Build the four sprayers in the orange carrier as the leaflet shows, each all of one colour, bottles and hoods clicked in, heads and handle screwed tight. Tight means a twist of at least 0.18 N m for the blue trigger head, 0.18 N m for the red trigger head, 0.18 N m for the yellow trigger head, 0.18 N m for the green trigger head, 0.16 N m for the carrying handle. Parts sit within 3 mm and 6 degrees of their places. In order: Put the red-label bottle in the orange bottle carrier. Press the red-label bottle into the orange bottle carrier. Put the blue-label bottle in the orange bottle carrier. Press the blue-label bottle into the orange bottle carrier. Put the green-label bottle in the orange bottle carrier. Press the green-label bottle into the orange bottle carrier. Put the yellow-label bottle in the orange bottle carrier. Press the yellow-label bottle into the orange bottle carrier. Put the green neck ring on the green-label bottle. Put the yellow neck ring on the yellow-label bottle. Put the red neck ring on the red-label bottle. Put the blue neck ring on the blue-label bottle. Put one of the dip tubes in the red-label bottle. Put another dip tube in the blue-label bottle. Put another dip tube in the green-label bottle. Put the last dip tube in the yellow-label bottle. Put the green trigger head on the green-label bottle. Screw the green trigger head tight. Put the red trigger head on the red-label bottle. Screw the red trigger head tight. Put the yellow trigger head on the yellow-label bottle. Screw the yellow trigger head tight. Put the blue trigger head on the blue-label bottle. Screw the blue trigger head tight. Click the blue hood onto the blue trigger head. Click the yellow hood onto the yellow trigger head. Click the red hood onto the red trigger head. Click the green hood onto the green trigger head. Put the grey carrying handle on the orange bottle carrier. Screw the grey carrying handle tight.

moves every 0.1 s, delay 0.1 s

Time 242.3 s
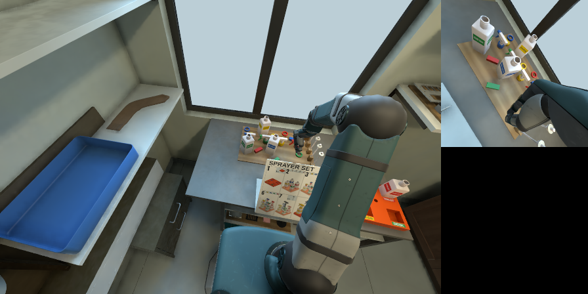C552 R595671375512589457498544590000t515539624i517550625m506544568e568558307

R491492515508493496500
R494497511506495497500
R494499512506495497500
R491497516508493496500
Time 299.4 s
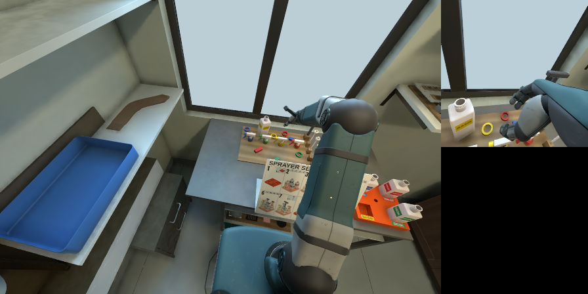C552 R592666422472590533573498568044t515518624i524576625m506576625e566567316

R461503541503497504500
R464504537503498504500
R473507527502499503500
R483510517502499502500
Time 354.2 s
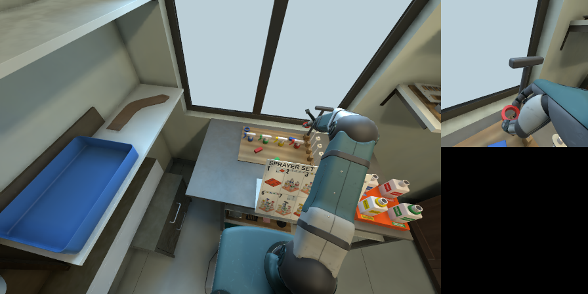C552 R627673422476584550590500543019t515526624i515575625m507545564e580581320

R535480462499507500500
R537486461499508500500
R538491460499508500500
R538496459499509500500t500508498i501493499
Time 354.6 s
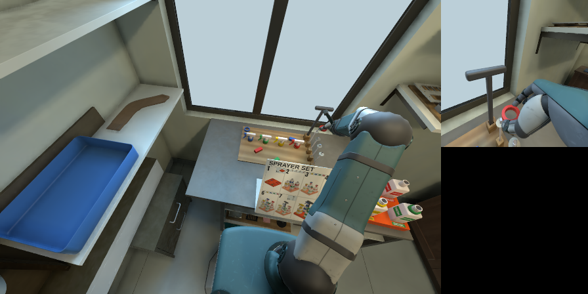C552 R642666407482584552594499533019t516526624i515575625m507545563e584571310

R538499459500509500500t500507499i501494500
R538500458500509500500t500505499i501495500
R539500458500509500500t500503500i500497500m500500501
R539500458499509500500t500503499i500496499m500500502
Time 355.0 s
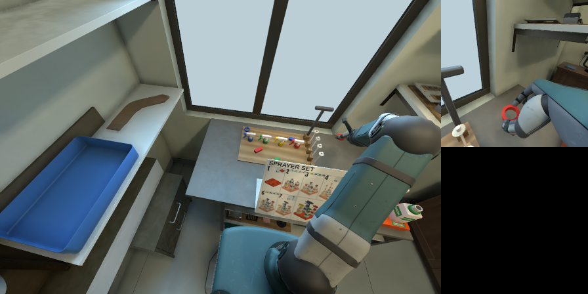C552 R657665390489583554598500521020t516526624i515576625m507545563e589567303

R539501458499509500500m500500503
R539501459500509500500
R539501458500509500500
R539502458500509500500
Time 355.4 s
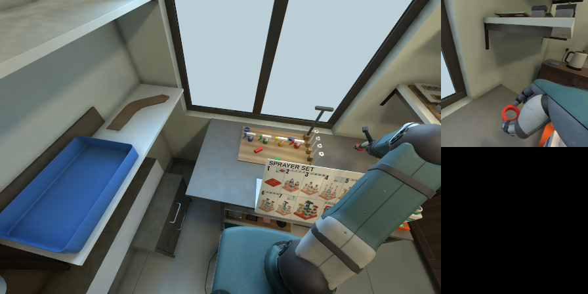C552 R673665373496584555600500508020t515525624i515576625m507545566e595566296

R539502458500509500500
R538503458500509500500
R538503458500509500500
R538504458500509500500
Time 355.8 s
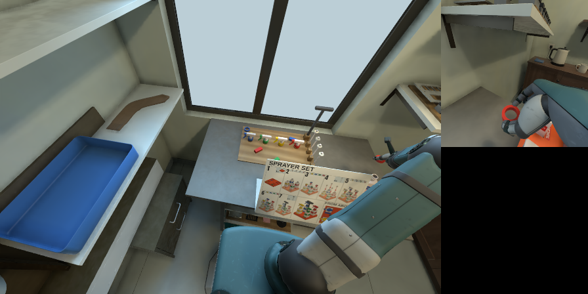C552 R689666356503584555600500494020t515525624i515576625m507545566e601567290

R538504458500509500500
R537506459500508500500
R534506462500507499500
R525509472500505499500
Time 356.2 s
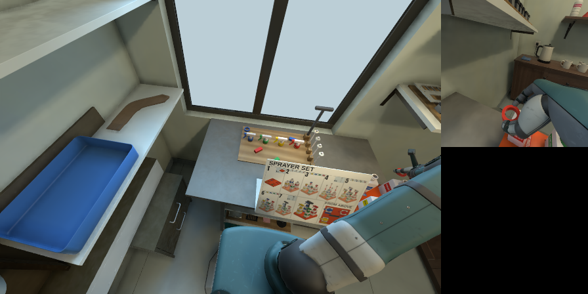C552 R705668339510584554598500482020t515525624i515576625m507545566e608571284

R515511482500503500500
R507508491
hold
R501500499500500499500
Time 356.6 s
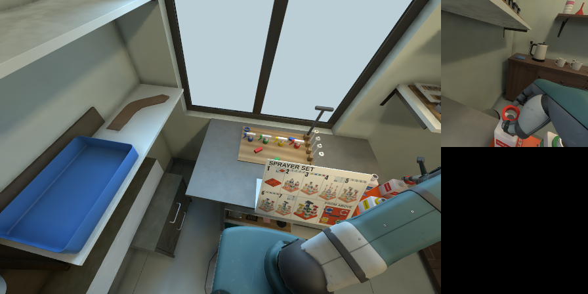C552 R711672333512584553598500478020t515525624i515576625m507545566e612575281

R500500499
hold
R500500500500500501500
R502502501498500506500
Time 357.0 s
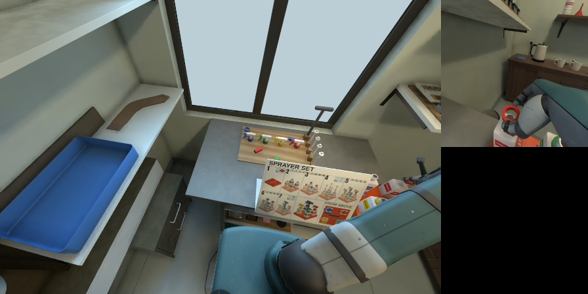C552 R711672333512584553598500478020t515525624i515576625m507545566e612575281

R504505502496501510500
R503508502497501509500
R501508501498500505500
R499506500499500501500
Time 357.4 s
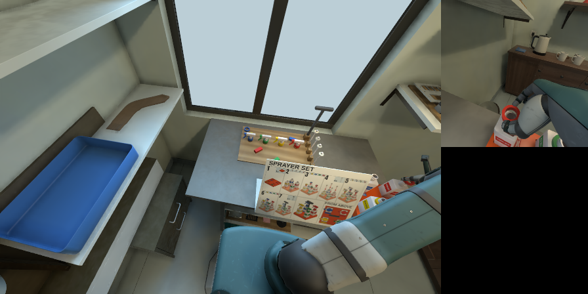C552 R712675333503587550597510477020t515525624i515576625m507545566e614578282

R498503499501500498500
R497504498503500493500
R497507499504500490500
R498513499503500493500
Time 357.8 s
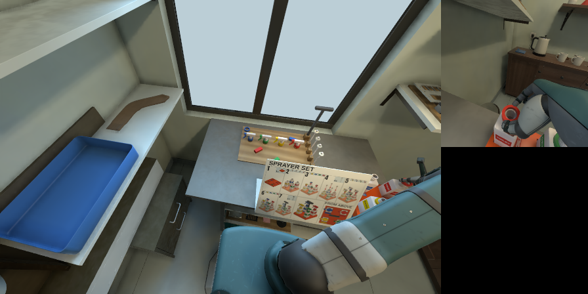C552 R711676333508585552597505477020t515525624i515576625m507545566e614578282

R499516500
R500511500
R500504500
hold
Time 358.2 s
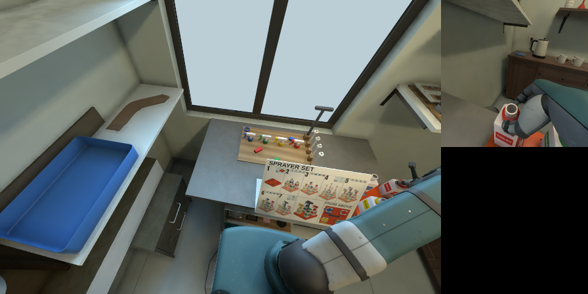C552 R711681333511584553597501477020t515526624i515576625m507545566e615581282

hold
Rt500502500i501498500
Rt500501500i500501500
Rt500498500i500502500
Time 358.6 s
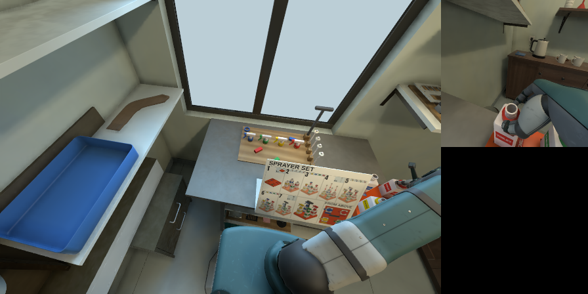C552 R711681333511584553597501477021t515525624i515576625m507545566e615581282

Rt500496500i499504500
Rt500496500i500503500
Rt500493500i500501500m500499502
Ri501498500m500499505
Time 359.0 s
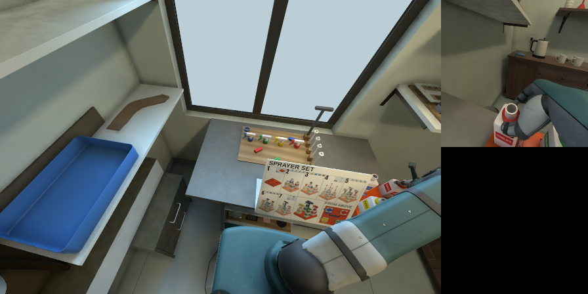C552 R711681333511584553597501477026t515522624i515580625m507545566e615581282

Rt500495500i500498500m500500506
Rm500500505
hold
hold
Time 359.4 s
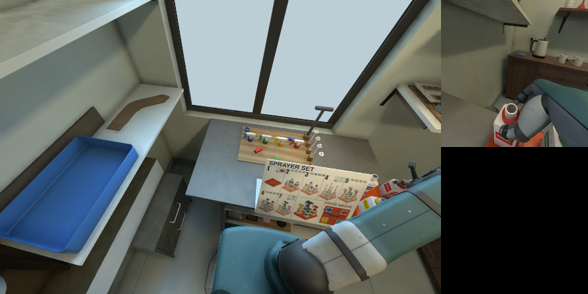C552 R711681333511584553597501477030t515516624i515578625m507544573e615581282

Rt500505500i500495500m500500501
hold
Ri500495500
Rt500504500i501501500
hold
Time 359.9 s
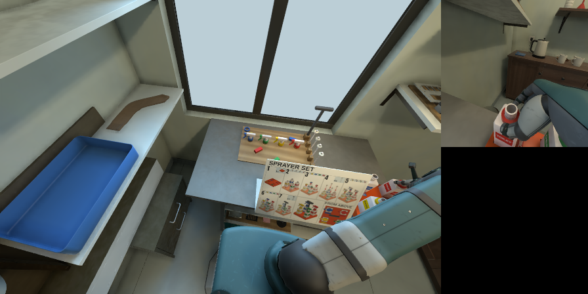C552 R711681333511584553597501477025t515520624i515575625m507544574e615581282

Rt500503500
Rt500503500
Rt500503500
Rt500503500
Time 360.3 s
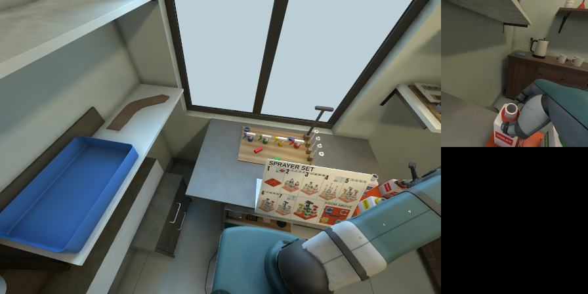C552 R711681333511584553597501477022t515524624i515577625m507544574e615581282

Rt500503500
Rt500499500
Rt500503500i500495500m500500499
Rt500505499i500492500m500500497
Rt500503499i500496500
R500494500t500505499i500495499m500500497
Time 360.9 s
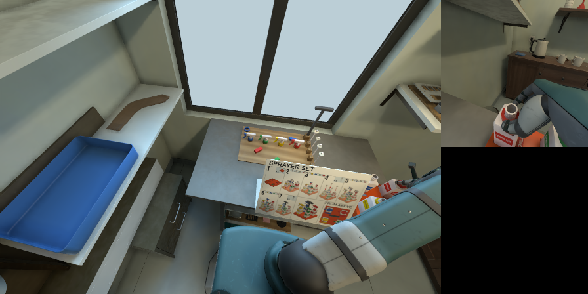C552 R711681333511584553597501477019t515526624i515575626m507544572e615581282

R499485501m500500497
R493480504500499500500m500500497
R484483510499497500500t500503500i500496500m500500497
R473489518497494501500t500503500i501496500m500500497
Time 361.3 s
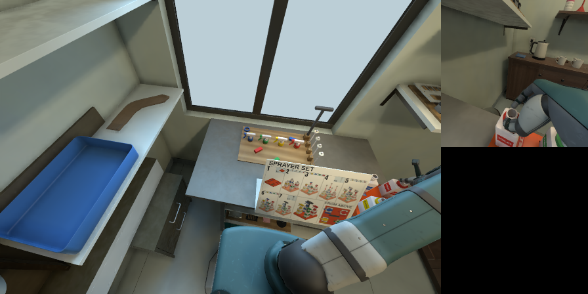C552 R709675334511584554598501478013t516530623i515571625m507544568e613577282

R464492525496491501500t500505499i501495499m500500497
R457492530495489501500t500500501i500498501m500500507
R464494524496491501500t499500501i499499501
R481497513498495500500t499500501i499499501
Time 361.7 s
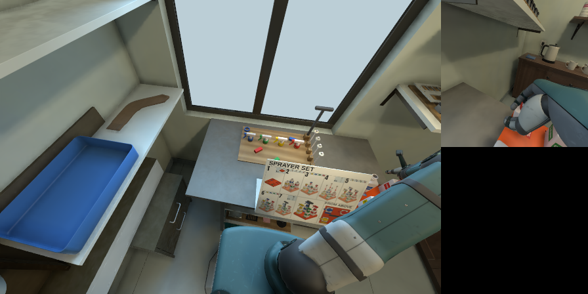C552 R694672344503587550600501491008t516533624i516567625m507543570e606570285

Rt500503500i500495500
Rt500504500i500495500
R500500500t500504500i500494500
Rt500504500i501494500
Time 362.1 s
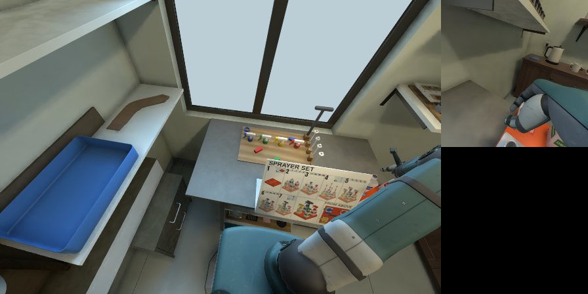C552 R691672346502587549600501494003t515536624i515562626m507544574e604568286

Rt500504500i501494500
Rt500504500i501494500
R499500500t500504500i501494500
R492499505499498500500t500501500
